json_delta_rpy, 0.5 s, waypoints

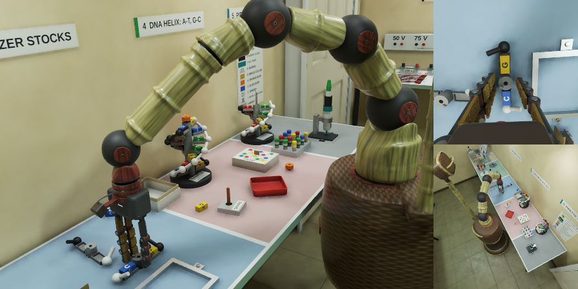R 633 352 32, 0 0 -100, -93 38 0, 43. Base. Camera 231 1060 603, 24 -90 -35, -97 -24 -5

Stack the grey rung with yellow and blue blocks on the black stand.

{"arm": {"position": {"x": -0.3, "y": -0.4, "z": 0.3}, "rotation": {"roll": 0.4, "pitch": -0.2, "yaw": 0.1}, "grip": 0.16}, "base": {"forward": 0.5, "left": 0.8, "turn_left": 0.0}}
